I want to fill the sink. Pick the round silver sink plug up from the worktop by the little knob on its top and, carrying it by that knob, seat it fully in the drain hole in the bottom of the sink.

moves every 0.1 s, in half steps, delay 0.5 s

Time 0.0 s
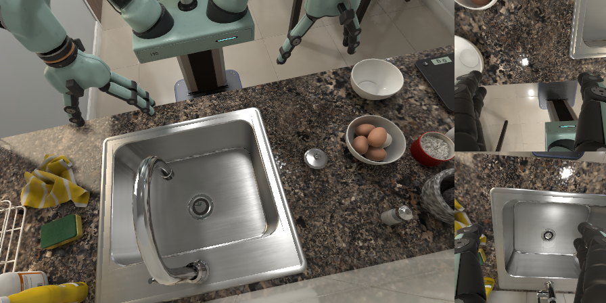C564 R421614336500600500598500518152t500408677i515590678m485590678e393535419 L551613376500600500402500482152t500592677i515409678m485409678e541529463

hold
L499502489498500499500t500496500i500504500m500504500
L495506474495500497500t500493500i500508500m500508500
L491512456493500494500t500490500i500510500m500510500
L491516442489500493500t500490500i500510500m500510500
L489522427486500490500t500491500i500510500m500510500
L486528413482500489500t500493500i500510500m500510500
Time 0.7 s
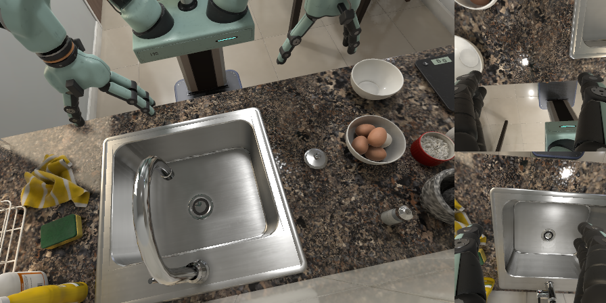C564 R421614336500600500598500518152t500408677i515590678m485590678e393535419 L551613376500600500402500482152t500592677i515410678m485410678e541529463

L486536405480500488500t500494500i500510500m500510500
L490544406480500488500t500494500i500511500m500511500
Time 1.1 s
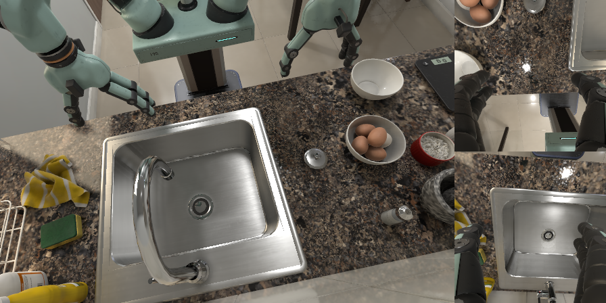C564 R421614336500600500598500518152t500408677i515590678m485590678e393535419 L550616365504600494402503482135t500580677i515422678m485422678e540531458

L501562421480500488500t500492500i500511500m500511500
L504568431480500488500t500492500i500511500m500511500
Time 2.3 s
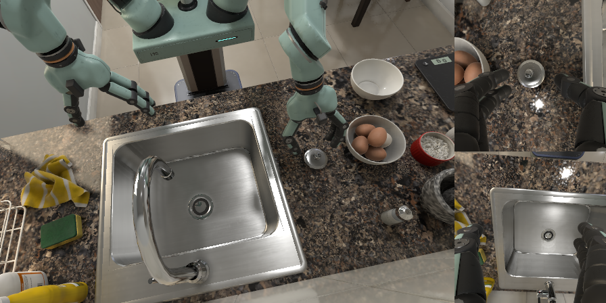C564 R421614336500600500598500518152t500408677i515590678m485590678e393535419 L550647324525591466404518478072t500550677i515456678m485456678e532548430

L505508495t500495500i500506500m500506500e509508496
L511516491t500492500i500509500m500509500
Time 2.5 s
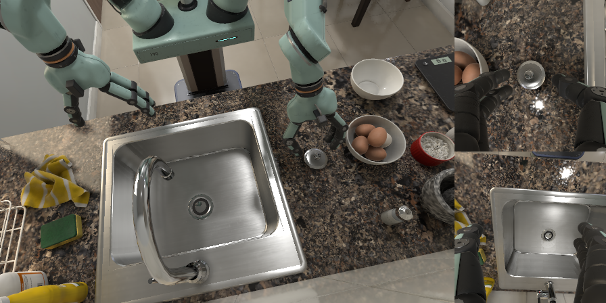C564 R421614336500600500598500518152t500408677i515590678m485590678e393535419 L550648324525591466404518478068t500548677i515458678m485458678e532549429

L514526485t500490500i500511500m500511500
L512532485t500489500i500511500m500511500
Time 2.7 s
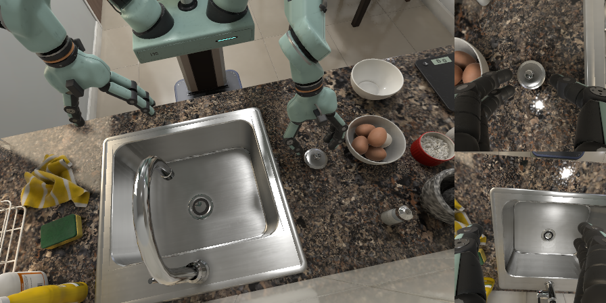C564 R421614336500600500598500518152t500408677i515590678m485590678e393535419 L550648324525591466404518478061t500544677i515461678m485461678e532548429

L510528486t500489500i500511500m500511500
L508524492t500489500i500511500m500511500
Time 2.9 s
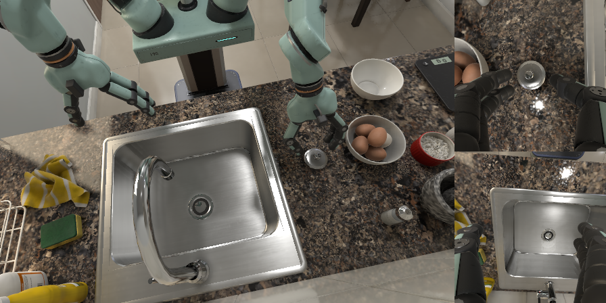C564 R421614336500600500598500518152t500408677i515590678m485590678e393535419 L550648324525591466404518478060t500544677i515461678m485461678e532549429

L505518495t500489500i500505500m500505500
L503512497t500495500i500505500m500505500
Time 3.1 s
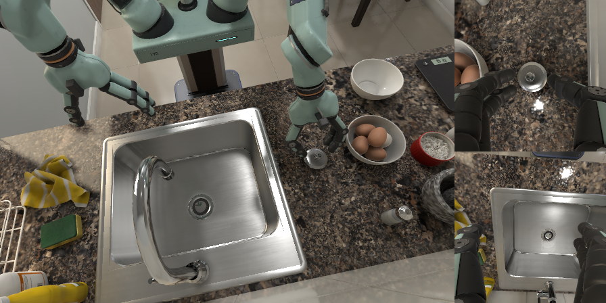C564 R421614336500600500598500518152t500408677i515590678m485590678e393535419 L552650323525591466404518478049t500539677i515467678m485467678e533550428

Lt500495500i500504500m500504500
Lt500499500i500501500m500501500
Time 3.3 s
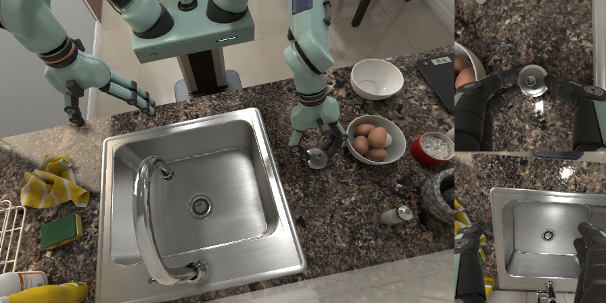C564 R421614336500600500598500518152t500408677i515590678m485590678e393535419 L553653321525591466404518478036t500532677i515474678m485474678e533553426

Lt500490496i500505497m500507497
Lt500483492i500511495m500513494
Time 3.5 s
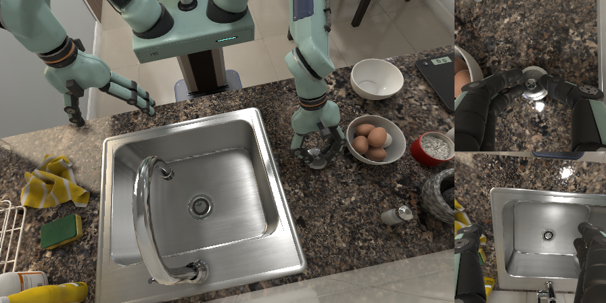C564 R421614336500600500598500518152t500408677i515590678m485590678e393534419 L554656320524591466404518478023t500525677i515480678m485480678e534555424

Lt500479490i500514494m500516493
Lt500482492m500516494
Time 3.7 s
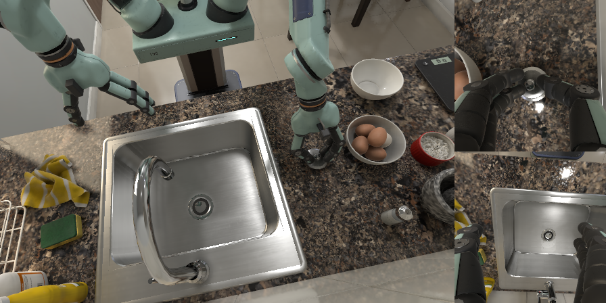C564 R421614336500600500598500518152t500408677i515590678m485590678e393534419 L553656320524591466404517478018t500522677i515482678m485481678e534555424

Lt500483493i500506498m500518494
L499498502t500485494i500501500m500517494
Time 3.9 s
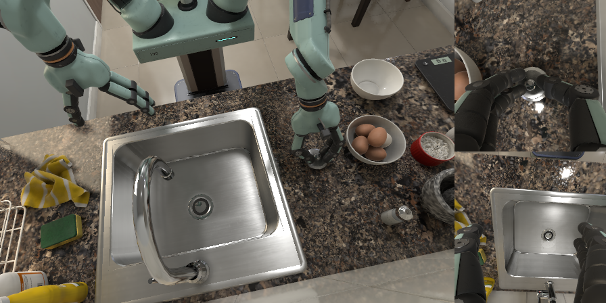C564 R421614336500600500598500518152t500408677i515590678m485590678e393534419 L553656320524591465404517478016t500521677i515483678m485482678e534555424

L498488501t500487495i500499501m500516495
L485474500t500489495i500497501m500517494
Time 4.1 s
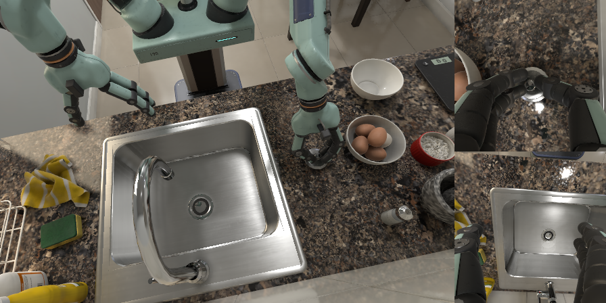C564 R421614336500600500598500518152t500408677i515590678m485590678e393535419 L554656320524591466404517478008t500517675i515490674m485483677e534555424

L467464499t500495498i500494503m500513495
L445464497500506500500t500500501i500491504m500510497
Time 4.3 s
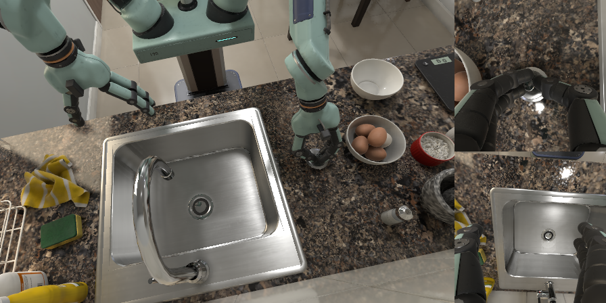C564 R421614336500600500598500518152t500408677i515590678m485590678e393535419 L554656320524591466404518478004t500515674i515497672m485482677e534555424

L426468497500512500500m500509497
L410476494500520500500t500498499
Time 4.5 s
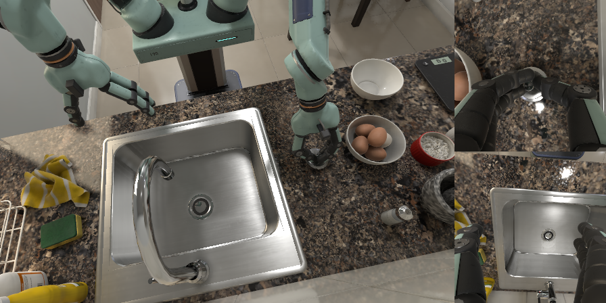C564 R421614336500600500598500518152t500408677i515590678m485590678e393535419 L553656320525591466404518478003t500515674i515498672m485481678e534555424

L400484494500524500500t500494498i500500501m500508498
L394492492500524500500e476494498
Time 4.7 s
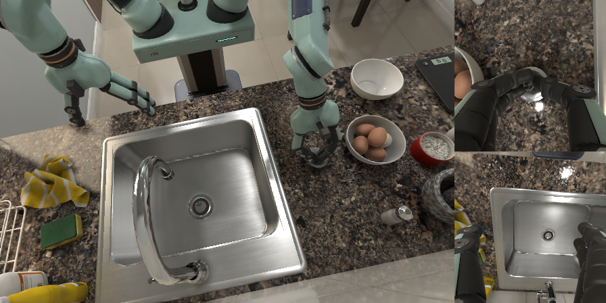C564 R422614336500600500598500518152t500408677i515590678m485590678e393535419 L552653320525591466404518478004t500515674i515496673m485481678e533554425

L392498492500524500500
L392506492499524502500
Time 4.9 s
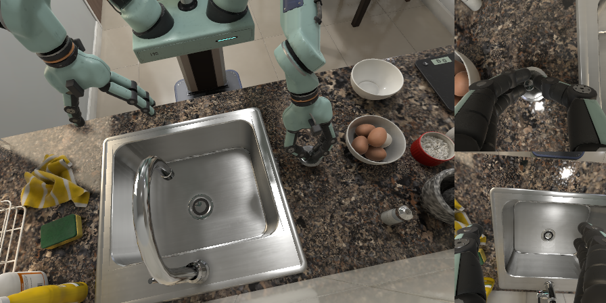C564 R421614336500600500598500518152t500408677i515590678m485590678e393535419 L545649319524591465404518481009t500517676i515490675m485482678e531552425

L394512492499526502500
L396518493500526500500
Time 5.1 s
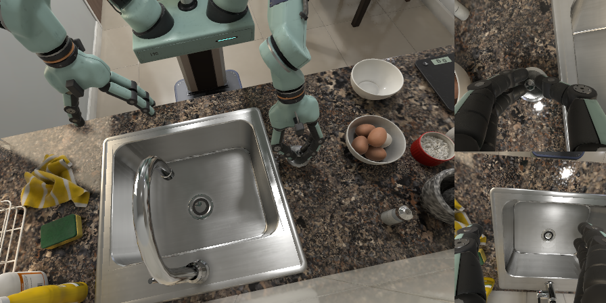C564 R421614336500600500598500518152t500408677i515590678m485590678e393535419 L535647319521591463402518488010t500518676i515488676m485483678e528550426

L397526491500526500500
L397532489500524500500
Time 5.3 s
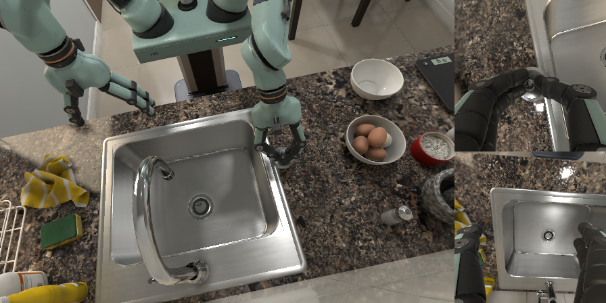C564 R421614336500600500598500518152t500408677i515590678m485590678e393534419 L524646318518591461402518497009t500517676i515489677m485482678e525549426

L401538490500524500500
L406546489499526502500
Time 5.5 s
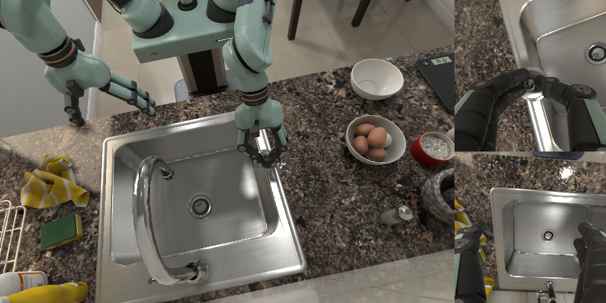C564 R421614336500600500598500518152t500408677i515590678m485590678e393534419 L512647316514591460402517506009t500517676i515489677m485482678e521550425

L410554488499526502500i500500499m500509497e477542471
L418564488499526502500e478550467
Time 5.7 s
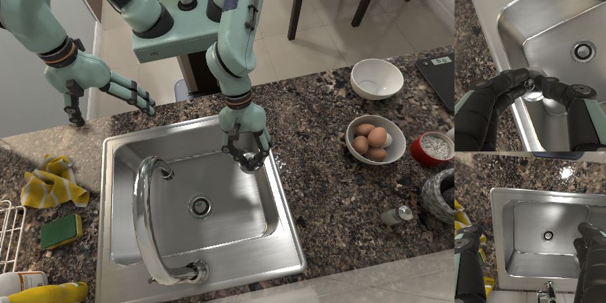C564 R421614336500600500598500518152t500408677i515590678m485590678e393534419 L501650315510591459403518515009t500517676i515489677m485482678e518551423

L425572488500526500500t500493497i500501499m500510496e476554467
L437578487498524501500t500491497i500502499m500512496e480558466
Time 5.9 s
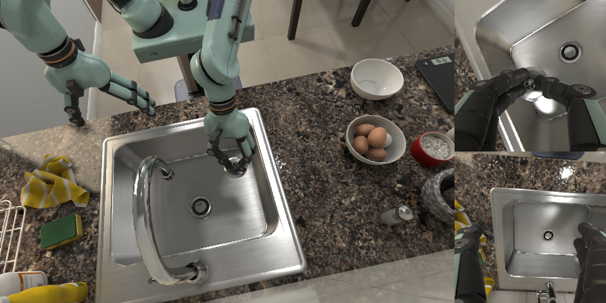C564 R421614336500600500598500518152t500408677i515590678m485590678e393534419 L491653314507591459404518524009t500517676i515489677m485482678e514553420

L450584486498522501500t500490496i500504499m500513495e486562467
L468582489499520502500t500489496i500504499m500514495
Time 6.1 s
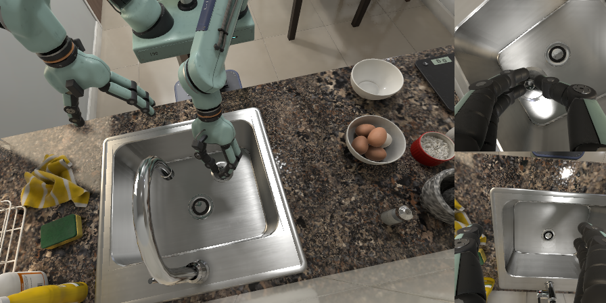C564 R421614336500600500598500518152t500408677i515590678m485590678e393534419 L481658313502591458407518533009t500517676i515489677m485482678e510557417

L480572490499514502500t500488494i500504498m500515494
L492556492498508499500t500488495
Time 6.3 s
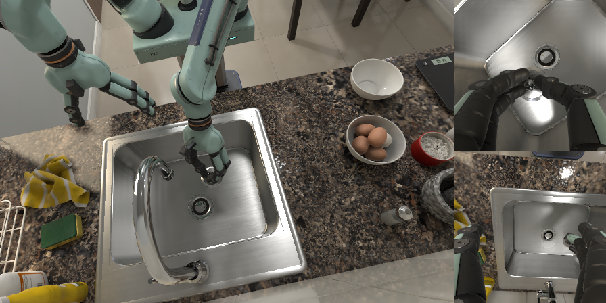C564 R421614336500600500598500518152t500408677i515590678m485590678e393535419 L472666311499591459411517541009t500517676i515490676m485482678e507562414

L495540495t500487495i500503499m500517494
L499524498
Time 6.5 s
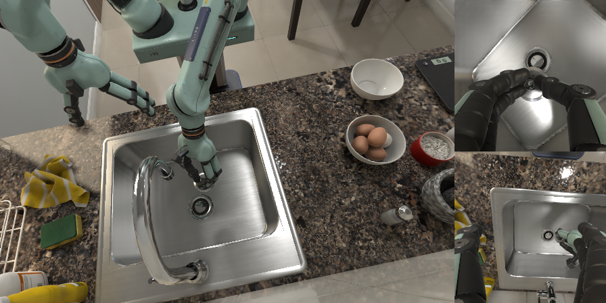C564 R421614336500600500598500518152t500408677i515590678m485590678e393535419 L466674310495591458414518549008t500517676i515491675m485482678e505568410

L501510498499500502500t500493498i500498502m500513496
L502502501t500497499i500494503m500511496
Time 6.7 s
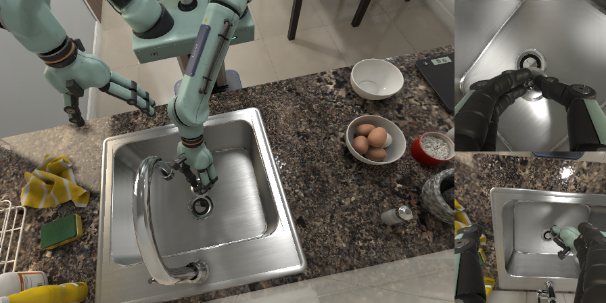C564 R421614335500600500598500518152t500408677i515590678m485590678e393535419 L462683309492591459418517554006t500516676i515493675m485482678e504575407

hold
hold
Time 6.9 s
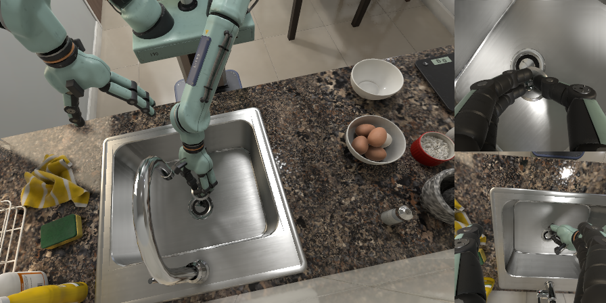C564 R421614336500600500598500518152t500408677i515590678m485590678e393535419 L461688308491591459419518556005t500516676i515495674m485482678e503580405

L500502492t500495498m500510497
L498506483
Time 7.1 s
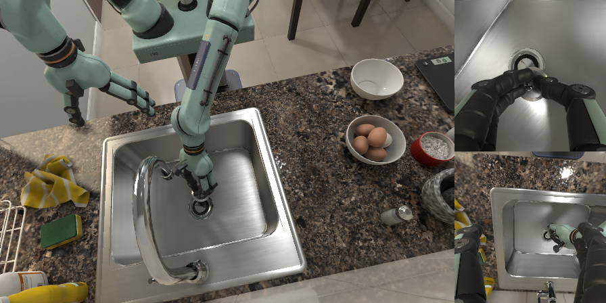C564 R421614336500600500598500518152t500408677i515590678m485590678e393535419 L461690307491591459419518556004t500515676i515496674m485482679e502582404

L497510474
L496512470
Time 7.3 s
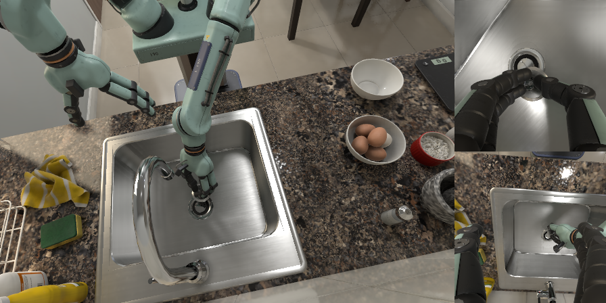C564 R421614336500600500598500518152t500408677i515590678m485590678e393535419 L461690308491591459419517556007t500517676i515492676m485482679e503582404

L496518470
L496520470
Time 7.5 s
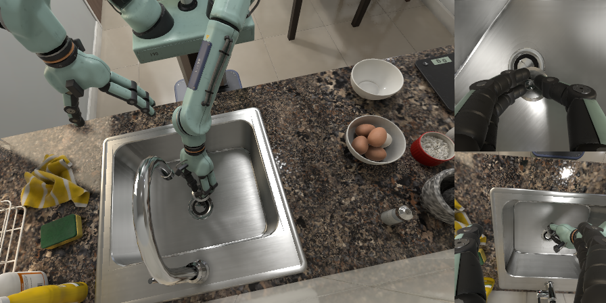C564 R421614336500600500598500518152t500408677i515590678m485590678e393535419 L461690307491591459419517556009t500517677i515491676m485482678e503582404

L495522474
L496522478
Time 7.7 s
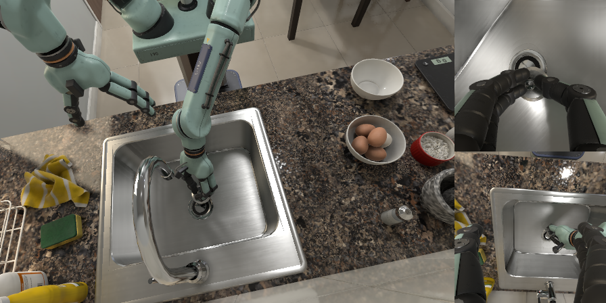C564 R421614336500600500598500518152t500408677i515590678m485590678e393535419 L461691305491591459419517556009t500517677i515490676m485483679e502584403

L497520487
L500518494
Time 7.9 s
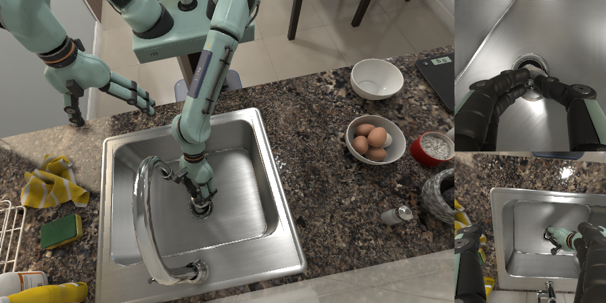C564 R421614336500600500598500518152t500408677i515590678m485590678e393535419 L461693302491591459419517556009t500517677i515490676m485483679e502588402

L501512498
L500512500t500493498
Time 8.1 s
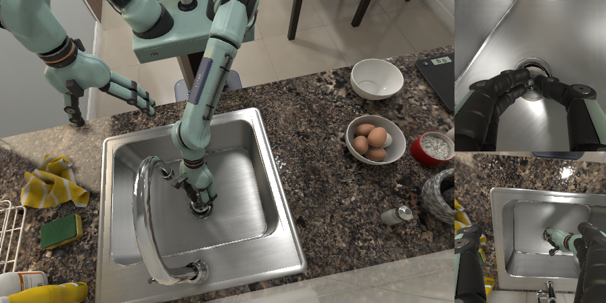C564 R421614336500600500598500518152t500408677i515590678m485590678e393535419 L460695299491591459419517556009t500517677i515490676m485483679e500593401

Lt500492497i500501499m500511496
Lt500491497i500503499m500512496
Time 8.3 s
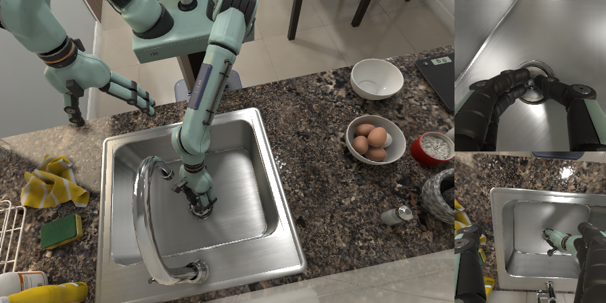C564 R421614336500600500598500518152t500408677i515590678m485590678e393535419 L460698297491591459419517556009t500517677i515490676m485483679e499597400

Lt500489496i500504498m500514495
Lt500488495i500504498m500515494
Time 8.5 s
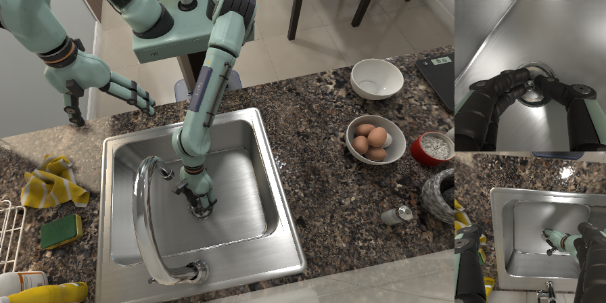C564 R421614336500600500598500518152t500408677i515590678m485590678e393535419 L460699296491591459419517556009t500517676i515490676m485483679e498599400

Lt500486494i500504498m500516493
L501510498501500498500t500493498i500501500m500508497
Lt500501500i500498501m500500501
L502506499i500497501
L502504499t500502500i500497501m500499500
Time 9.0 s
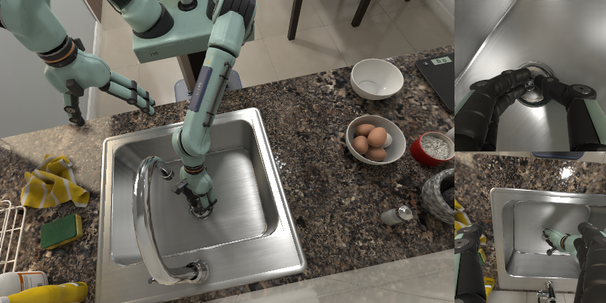C564 R421614336500600500598500518152t500408677i515590678m485590678e393535419 L460699296491591459419517556007t500517676i515493675m485483678e498599400

L502502501i500497501
L500498500t500502501i500497501m500498500
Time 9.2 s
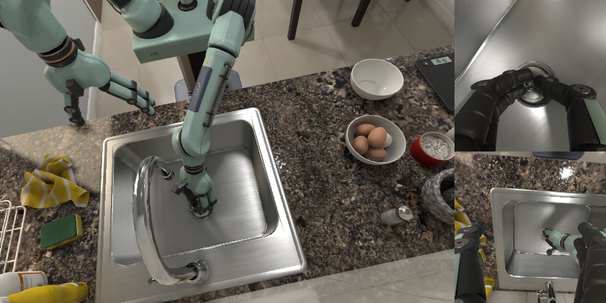C564 R421614336500600500598500518152t500408677i515590678m485590678e393535419 L460699296491591459419517556005t500516676i515495674m485482678e498600400

L500490500t500506501i500494501m500495500
L501476502t500511501i500486502m500493500
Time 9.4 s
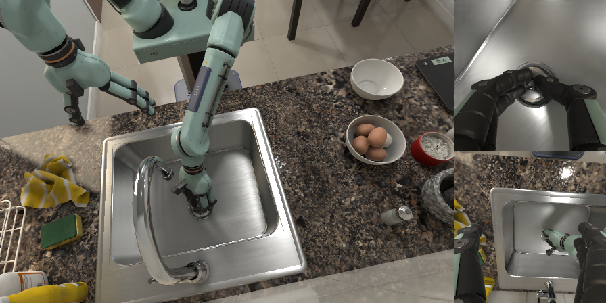C564 R421614336500600500598500518152t500408677i515590678m485590678e393535419 L460699296491591459419518556007t500517676i515494674m485482678e497600400

L501460504t500512500i500483502m500491500
L502448509t500511500i500482502m500490500
